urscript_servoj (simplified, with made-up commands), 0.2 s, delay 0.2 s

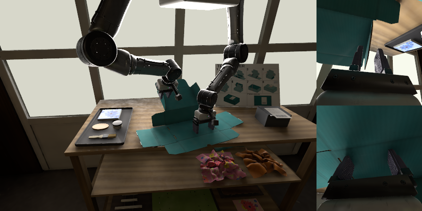R joints -10 10 -98 72 -12 -64 115, -101 -4 15, 0 0 -100, 19 98 0, 84. L joints -16 40 -79 118 -40 -69 82, 78 125 173, 50 -10 -86, 19 98 0, 30. Torso joints 689. Base. Camera -580 548 480, 78 -46 -43, -51 -86 -2
right: servoj([-0.1685, 0.1803, -1.7191, 1.2558, -0.2172, -1.1114, 2.0054])
right: rq_move(27)
left: servoj([-0.2773, 0.6956, -1.3753, 2.0558, -0.6952, -1.2094, 1.4332])
left: rq_move(172)
set_torso([0.689])
set_base([0.000, 0.000, 0.0000])

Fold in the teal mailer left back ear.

right: servoj([-0.1668, 0.1669, -1.7194, 1.2123, -0.2128, -1.0870, 2.0031])
right: rq_move(26)
left: servoj([-0.1405, 0.8935, -1.3334, 2.1608, -0.1205, -1.1474, 1.2795])
left: rq_move(250)
set_torso([0.688])
set_base([0.000, 0.000, -0.0002])
